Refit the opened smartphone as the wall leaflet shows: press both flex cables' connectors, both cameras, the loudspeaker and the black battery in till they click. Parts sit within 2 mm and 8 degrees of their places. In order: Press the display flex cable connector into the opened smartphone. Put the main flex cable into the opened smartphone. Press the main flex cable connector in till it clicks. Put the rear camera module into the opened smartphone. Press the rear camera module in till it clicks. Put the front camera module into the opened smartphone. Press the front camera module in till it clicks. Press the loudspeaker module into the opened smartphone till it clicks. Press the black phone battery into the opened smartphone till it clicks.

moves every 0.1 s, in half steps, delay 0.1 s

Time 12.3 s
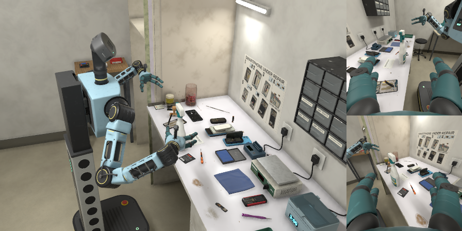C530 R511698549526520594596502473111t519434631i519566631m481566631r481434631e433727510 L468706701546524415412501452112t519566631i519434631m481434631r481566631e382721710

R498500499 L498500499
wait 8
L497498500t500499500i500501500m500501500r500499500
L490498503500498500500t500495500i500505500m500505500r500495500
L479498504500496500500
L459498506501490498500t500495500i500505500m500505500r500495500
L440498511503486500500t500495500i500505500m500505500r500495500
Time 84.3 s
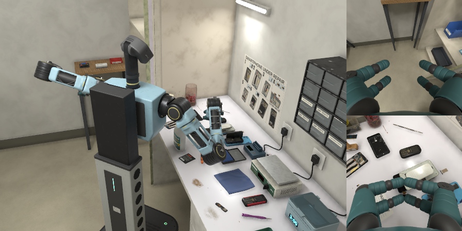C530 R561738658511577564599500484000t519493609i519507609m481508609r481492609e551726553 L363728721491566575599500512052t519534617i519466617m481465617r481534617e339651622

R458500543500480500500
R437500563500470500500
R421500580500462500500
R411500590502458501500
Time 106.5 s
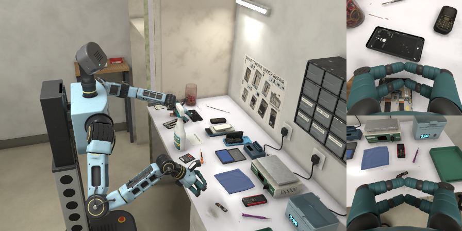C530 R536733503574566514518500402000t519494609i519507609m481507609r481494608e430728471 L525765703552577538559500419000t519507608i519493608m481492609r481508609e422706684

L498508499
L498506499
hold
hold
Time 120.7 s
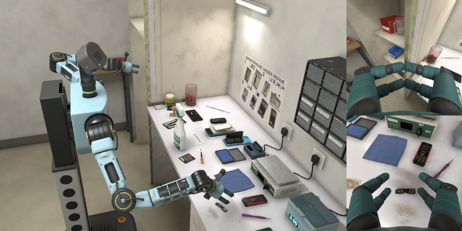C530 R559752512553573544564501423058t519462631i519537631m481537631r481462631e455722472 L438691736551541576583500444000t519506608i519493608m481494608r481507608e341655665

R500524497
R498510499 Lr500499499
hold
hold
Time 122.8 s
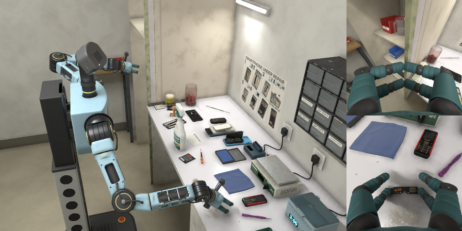C530 R559764512553572544564500423058t519462631i519537631m481537631r481462631e454725475 L438691736551541576583500444000t519506608i519493608m481494608r481507608e341655665

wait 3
Rt500505500i500495500m500495500r500505500
hold
Rt500505500i500495500m500495500
Rt500505500i500495500m500495500r500505500
Rt500505500i500495500m500495500r500505500
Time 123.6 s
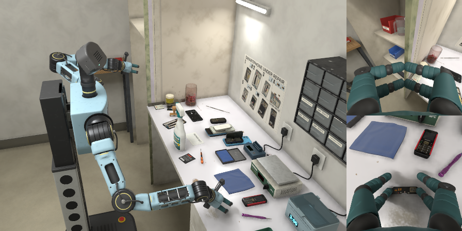C530 R559764512553572544564500423048t519468631i519532631m481533631r481466631e454725475 L438691736551541576583500444000t519506608i519493608m481494608r481507608e341655665

Rr500505500
Rt500502500i500497500
Rt500505499i500492499m500491499r500509499
R500498500t500508498i500487497m500486497r500514497
R500494500t500499500i500501500m500498500r500503500
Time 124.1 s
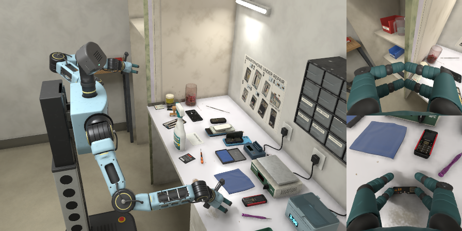C530 R559764512553572544564500423039t519472631i519528631m481530631r481469631e454725475 L438691736551541576583500444000t519506608i519493608m481494608r481507608e341655665

R500484500m500497500
R498474499
R498458499i500504501r500504500
R498440499m500496500
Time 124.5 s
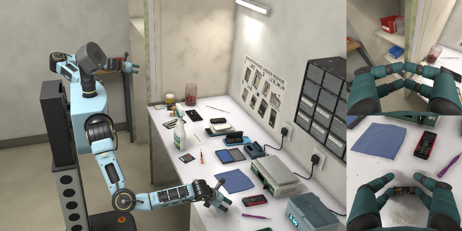C530 R559762512553573544564500423038t519472631i519527631m481531631r481469631e454725475 L438691736551541576583500444000t519506608i519493608m481494608r481507608e341655665

R497412500
R497380500m500495499r500505499
R492354504
R484342510e528452471
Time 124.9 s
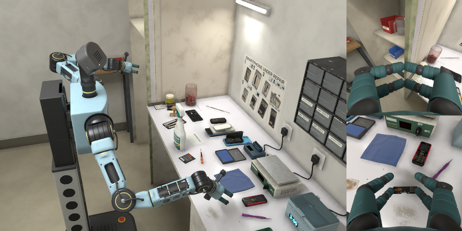C530 R559749512553572543563500423041t519471631i519529631m481531632r481470632e456722472 L438691736551541576583500444000t519506608i519493608m481494608r481507608e341655665

R466348524m500494499r500506499
R443362539502502501500
R415388558m500493499
R393420573502502501500r500507498
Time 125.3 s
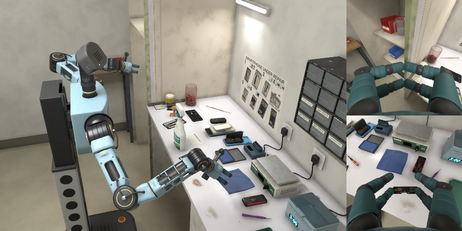C530 R554723515554572543563500422041t519471631i519529631m481530631r481470631e459714467 L438691736551541576583500445000t519506608i519493608m481494608r481507608e341655665

R381452582500502500500 Lr500499499
R380474583500502500500
R397488571502502501500m500492498r500508498
R422494553r500508499
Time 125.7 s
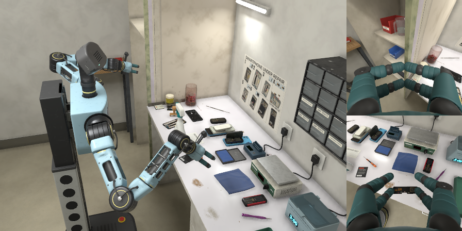C530 R533712530555572541561499421041t519471631i519529631m481530631r481470631e455715465 L438691736551541576583500445000t519506608i519493608m481494608r481507608e341655665

R454498532m500491498
R476500517r500509499
R491500505
Rm500490498r500510498 Lr500498499
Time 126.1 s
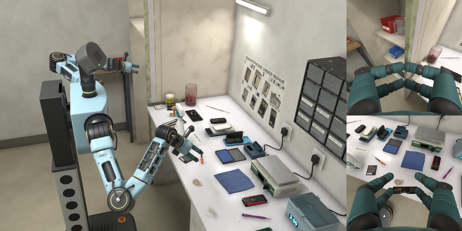C530 R525711536555572542561500420041t519471631i519529631m481530631r481469631e454716466 L438691736551541576583500445000t519506608i519493608m481494608r481507608e341655665

R498500499500500500500
Rr500511498
Rm500489498
hold
Rr500512498 B500502500
Rm500488498 B499508500
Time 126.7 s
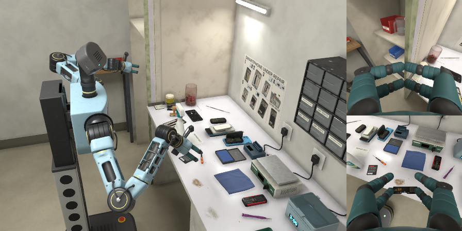C530 R525711536555572542561500420041t519471631i519529631m481530631r481469631e454716466 L438691736551541576583500444000t519506608i519493608m481494608r481507608e341655665

Rr500513498 B497518500
B495528501
Rm500487498r500513497 B493536501
Rr500514497 B492544501
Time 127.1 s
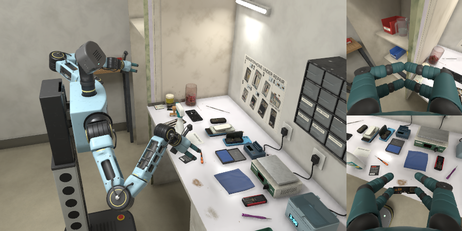C530 R523712541555572542561500421041t519471631i519529631m481531631r481470631e451716472 L436690741551541576583500445000t519506608i519493608m481494608r481507608e338655671

Rm500486497 B491551501
B490558502
Rm500485497 B489562502
Rr500515497 B488566501
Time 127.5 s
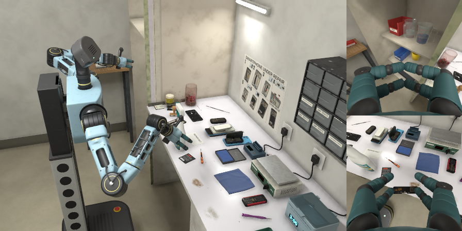C530 R513712560555572542561500421041t519471631i519529631m481531632r481470631e442716490 L425690760550541576583500445000t519506608i519493608m481494608r481507608e328655689

Rr500515496 B488568501
Rm500484496 B488569502
B488568502
Rm500483496r500516496 B488566502
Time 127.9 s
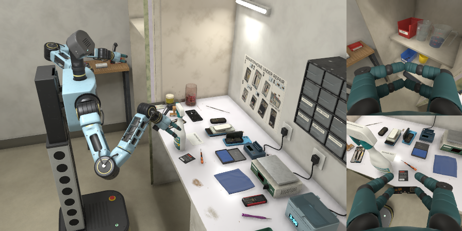C530 R500711587555572542561500421041t519471631i519529631m481531632r481470631e430716516 L412691786550541576584500445000t519506608i519493608m481494608r481507608e315655714

B488563501
B489558501
Rm500482496r500517496 B491552501
B492545502
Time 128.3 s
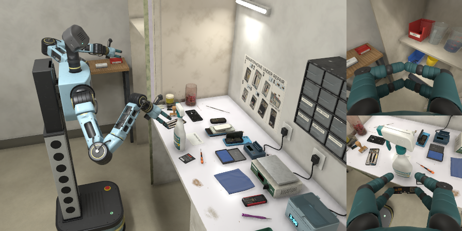C530 R488711611554572542562500421041t519471631i519529631m481531631r481470631e418716540 L398691811550541576584500446000t519506608i519493608m481494608r481507608e302655738

Rm500482495 B494537501
Rm500481495r500518495 B495529501
B497519500
B498510500
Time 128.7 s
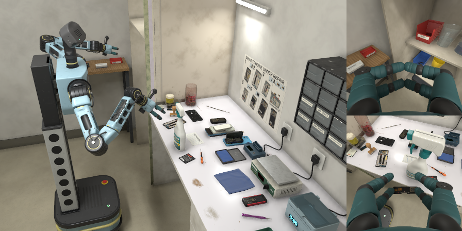C530 R481711627554572543562500421041t519471631i519529631m481531631r481470631e411716555 L390691825550541577584500446000t519506608i519493608m481494608r481507608e294655752

Rm500480495r500519495
hold
Rm500480494
Rm500479494r500520495
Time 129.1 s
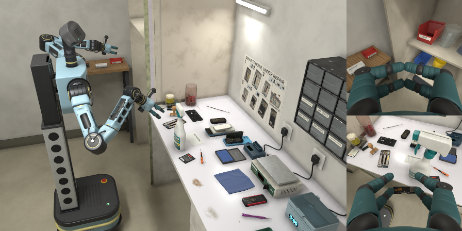C530 R480712628554572543562500421041t519471631i519529631m481530631r481470631e410716557 L389691827549541577584500446000t519506608i519493608m481494608r481507608e293655754

hold
Rr500520494
Rm500478494r500521494
hold
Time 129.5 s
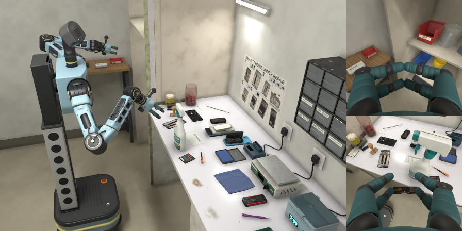C530 R480711629554572543562500422041t519471631i519529631m481530631r481470631e410716557 L389691827549541577584500446000t519506608i519493608m481494608r481507608e293655755

Rm500478493
Rm500477493r500522494
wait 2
R502500514m500476493r500523493
R505500532
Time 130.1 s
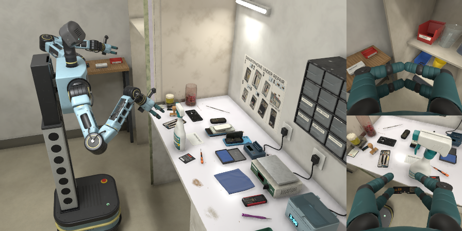C530 R480711628554572543562500422041t519471631i519529631m481530631r481470631e410716557 L389691827549541577584500446000t519506608i519493608m481494608r481507608e293655755

R515500565500502500500
R521502596m500476492r500524493
R528504619m500475492
R528506635501502498500
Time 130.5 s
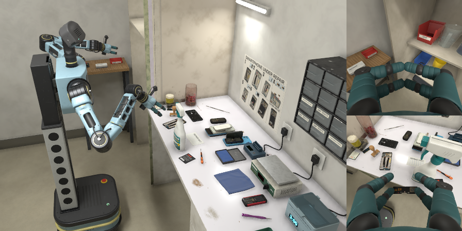C530 R482712638554573542561500421041t519471631i519529631m481530631r481470631e418715562 L389691827549541577584500446000t519506608i519493608m481494608r481507608e293655754

R530512642501502498500r500525492
R528522645501502498500m500474492
R526540641501502498500
R525560632501502498500m500474491r500526492
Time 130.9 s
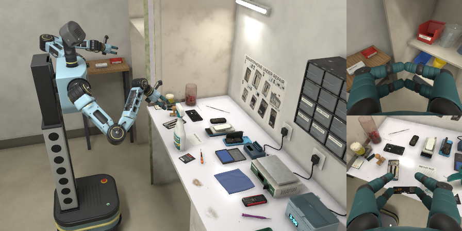C530 R488714661555573541560500420041t519471631i519529631m481530631r481470631e432718581 L390691827549541577584500446000t519506608i519493608m481494608r481507608e293655755

R521590609501502498500
R514616582m500473491r500526491
R509636550r500527491e467538519
R503642525e463538501
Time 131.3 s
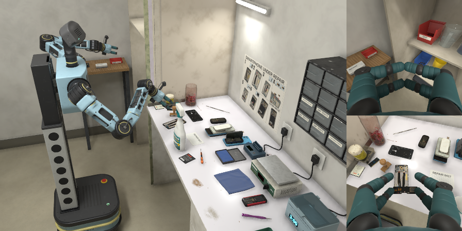C530 R492731683555573540559500419041t519471631i519529631m481530631r481470631e432723598 L389691827549541577584500446000t519506608i519493608m481494608r481507608e293655754

R500630510m500473491e465532493
R496610502r500527491e468528492
R497580498m500472490e475518496
R497552498e484512498
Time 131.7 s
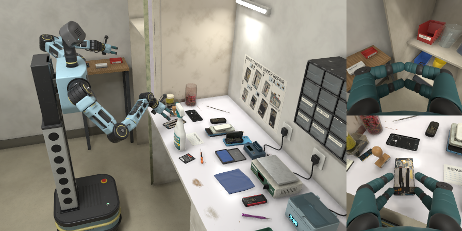C530 R492752686556573540559500419041t519471631i519529631m481530631r481470631e427728597 L389691827549541577584500446000t519506608i519493608m481494608r481507608e293655754

R498528496r500528490
hold
Rm500471490r500529490
hold
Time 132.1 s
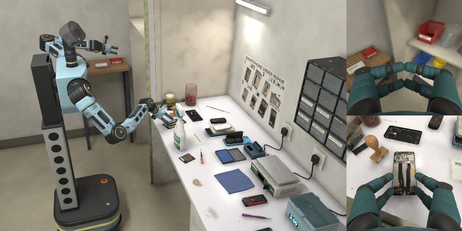C530 R492757685556573540559500419041t519471631i519529631m481530631r481470631e426729596 L389691827549541577584500446000t519506608i519493608m481494608r481507608e293655754

hold
hold
Rm500470489r500530489
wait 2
R498506499m500469489r500531489
R498514499
R498518499
R500518497r500532488
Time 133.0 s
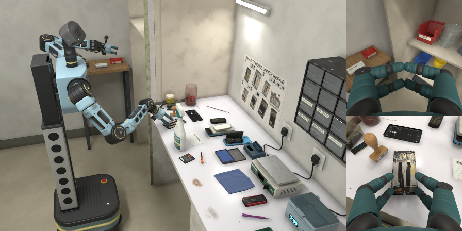C530 R492759685556573540559500419041t519471631i519529631m481530631r481469631e425729597 L389691827549541577584500446000t519506608i519493608m481494608r481507608e293655754

R500514497m500468488
R500512497r500533488 Lr500499499
R498508499
R498506499m500467488
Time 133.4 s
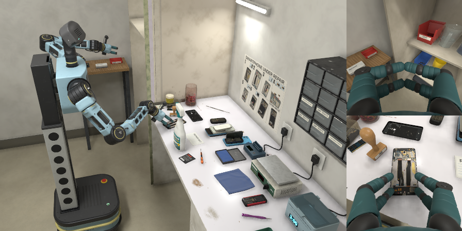C530 R492762685556573541559500419041t519471631i519529631m481530631r481470631e424730597 L389691827549541577584500446000t519506608i519493608m481494608r481507608e293655754

R498504499
R500504497r500534487
Rm500467487
Rm500466487 Lr500498499
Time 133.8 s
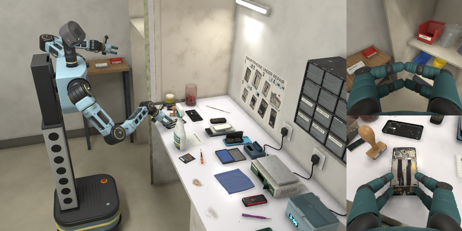C530 R492762685556573541559500419041t519471631i519529631m481530631r481470631e424730597 L389691827549541577584500446000t519506608i519493608m481494608r481507608e293655754

R498502499r500535487
R498502499
Rr500535486
Rm500465486
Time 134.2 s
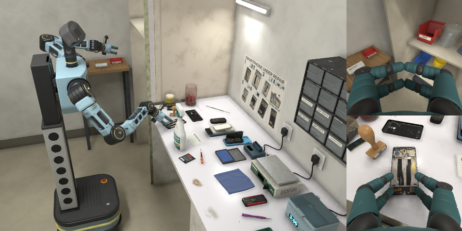C530 R492763685556573540559500419041t519471631i519529631m481530631r481470631e424730597 L389691827549541577584500446000t519506608i519493608m481494608r481507608e293655755

Rr500536486
hold
hold
R500500497t500487500i500513500m500476492r500525491
R500498497t500476500i500524500m500489498r500512498
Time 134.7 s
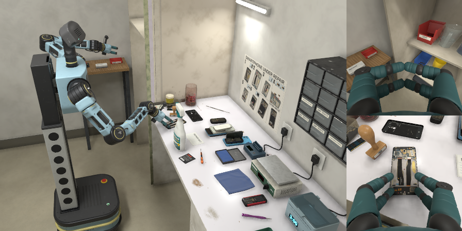C530 R492763685556573540559500419041t519471631i519529631m481530631r481470631e424730597 L389691827549541577584500446000t519506608i519493608m481494608r481507608e293655755

R500496497i500523500m500493499r500508499
R498494499t500486500m500498501r500504501
Rm500502501r500499501
Rm500506501r500494501
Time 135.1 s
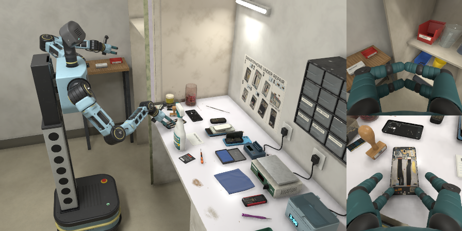C530 R492762685556573540559500419088t519447631i519552631m481531632r481470632e424730597 L390691827549541577584500446000t519506608i519493608m481494608r481507608e293655754

Rm500510501r500489501
R500498497m500518500r500481500
Rm500517499r500482499
Rm500513498r500486498
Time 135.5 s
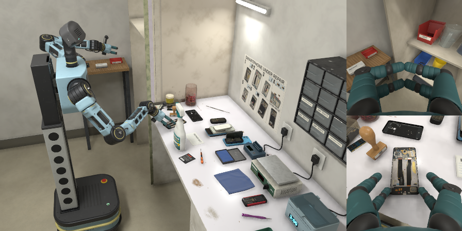C530 R492762685556573541559500419089t519447631i519553631m481545633r481455633e424730597 L389691827549541577584500446000t519506608i519493608m481494608r481507608e293655754

hold
Rm500504499
R500498497
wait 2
R497486488502502501500t500511500i500489500m500488500r500512500
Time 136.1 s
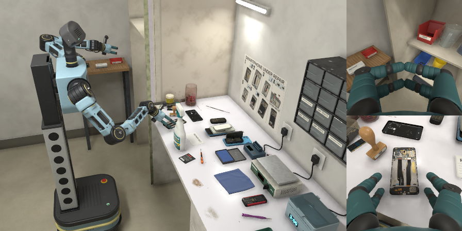C530 R492762685556573540559500419089t519447631i519553631m481553631r481447631e424730597 L389691827549541577584500446000t519506608i519493608m481494608r481507608e293655754

R494470475502504501500
R489444453503506505500t500511500i500489500m500488500r500512500
R480420433504506508500t500502500i500497500m500497500r500504500e505480443
R465408409504506511500t500506500i500491500m500491500r500510500e501472419
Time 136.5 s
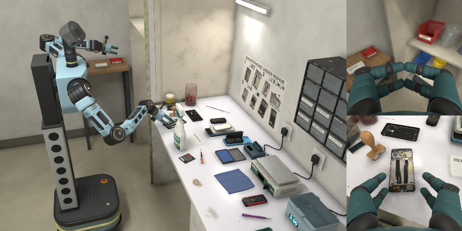C530 R491756680555573540557502418068t519458631i519543631m481542631r481458631e424729591 L389691827549541577584500446000t519506608i519493608m481494608r481507608e293655754

R455406390503504512500t500501500i500498500m500498500r500502500
R451424372503502512500t500505500i500493500m500493500r500507500
R455444357503500512500t500500499i500501500m500502500r500498500
R472470345503498510500m500502500
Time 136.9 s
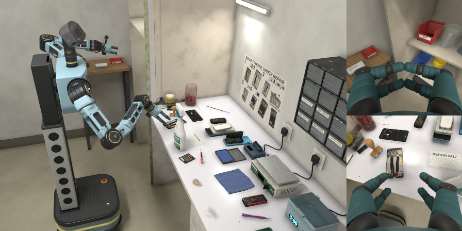C530 R485742664552575540555507417062t519460631i519539631m481538631r481463631e422724578 L389691827550541577584500446000t519506608i519493608m481494608r481507608e293655754

R490488339501496506500t500499500
R513502339502496501500e430384370
R529510342500494500500e437376393
R550514348501496498500e449394426
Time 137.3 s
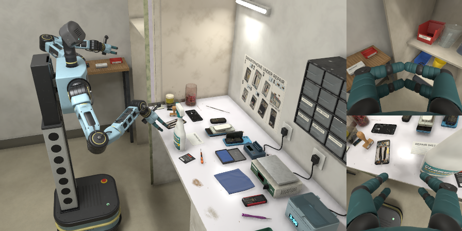C530 R483739634549576543556510418062t519460631i519539631m481539631r481461631e408705549 L389691827550541577584500446000t519506608i519493608m481494608r481507608e293655754

R565518355500496497500e463438460
R581524363501496496500e482472483
R593528370501496496500
R608534381501496493500
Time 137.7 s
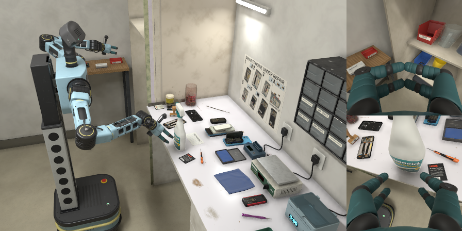C530 R493742612548575545559510420063t519460631i519539631m481539631r481461631e404697544 L389691827550541577584500446000t519506608i519493608m481494608r481507608e293655754

R618538400502496491500
R617548440502496484500
R608554484501498480500
R575550521500502477500 Li500501499
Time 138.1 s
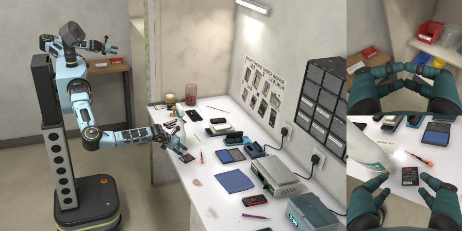C530 R514750594551571549562509422063t519460631i519539631m481539631r481461631e413707553 L390691827549541577584500446000t519506608i519493608m481494608r481507608e293655754

R539538541499504479500
R509524540498506483500
R496514530498504486500
hold
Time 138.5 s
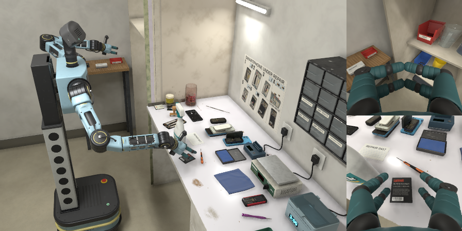C530 R522756598559566548561502421062t519461631i519539631m481539631r481461631e415712557 L390691827549541577584500446000t519506608i519493608m481494608r481507608e293655754

R498502509 Li500502499
R499500504
hold
hold
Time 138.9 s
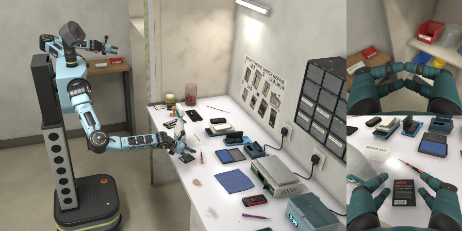C530 R522757600561564547561500421062t519461631i519539631m481539631r481461631e414713557 L390691827549541577584500446000t519506608i519493608m481494608r481507608e293655755

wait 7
R497500500
hold
hold
hold
R500508500
R500520500
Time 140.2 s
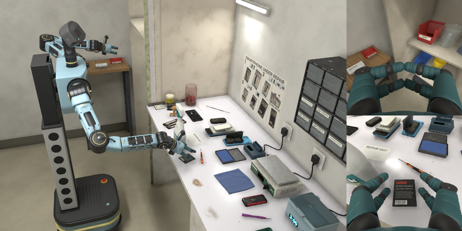C530 R522757601561564547561500421062t519461631i519539631m481539631r481461631e414713558 L390691827549541577584500446000t519506608i519493608m481494608r481507608e293655755

R500526500
R498526499
R498522499
R497518500
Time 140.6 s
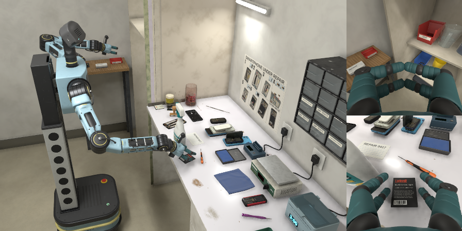C530 R522761601561564547561500421062t519461631i519539631m481539631r481461631e414715559 L390691827549541577584500446000t519506608i519493608m481494608r481507608e293655755

R498512499
R498508499
R498504499
hold
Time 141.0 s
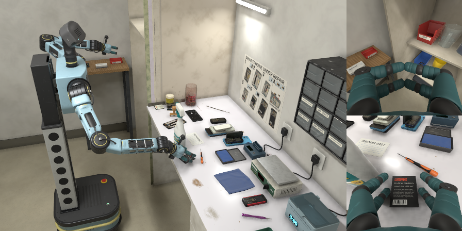C530 R522764601561564547561500421062t519461631i519539631m481539631r481461631e414716560 L390691827549541577584500446000t519506608i519493608m481494608r481507608e293655755

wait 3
Rr500499500
hold
hold
Rt500512500i500488500m500488500r500512500
hold
Rt500512500i500488500m500488500r500512500
R500502500i500495500m500501500r500499500
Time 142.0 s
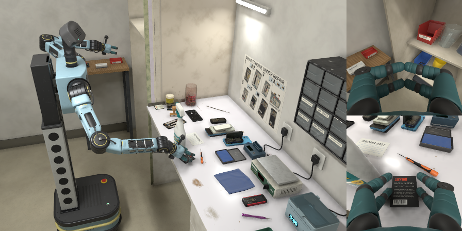C530 R522764601561564547561500421044t519470631i519531632m481534632r481466632e414716560 L389691827549541577584500446000t519506608i519493608m481494608r481507608e293655755

Rt500503499i500496499m500495499r500505499
Rt500506498i500490497m500487497r500513497
Ri500491498m500487498r500513498
Rr500513498
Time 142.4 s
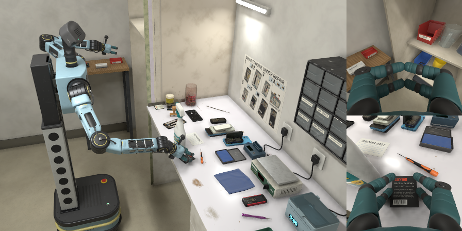C530 R522764601561564547561500421030t519476630i519523630m481532631r481468631e414716560 L389691827549541577584500446000t519506608i519493608m481494608r481507608e293655755

Rt500504499i500494498m500489498r500512498
Rt500495502i500506502m500496501r500503501
R498500499i500507502 Li500502499
R498496499m500495501r500504501
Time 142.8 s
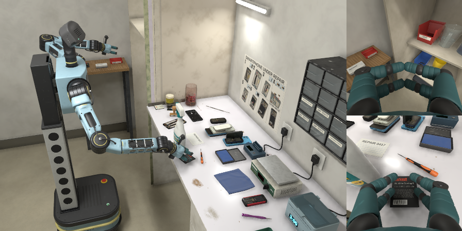C530 R522764601561564547561500421026t519478630i519520630m481529631r481471631e414716560 L389691827549541577584500446000t519506608i519493608m481494608r481507608e293655755

R500488500
R500476500m500494500r500505500
R498464499m500494499
R492460497m500494499r500506499
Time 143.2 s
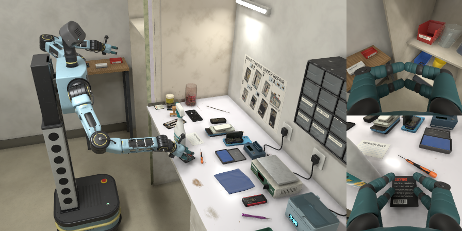C530 R522761601561564547561500421035t519474631i519525631m481528632r481471632e414716559 L390691827549541577584500446000t519506608i519493608m481494608r481507608e293655755

R482456493500500500500m500493499r500507499
R466450488m500493498r500507498
R447446486r500508498
R430450488m500492498
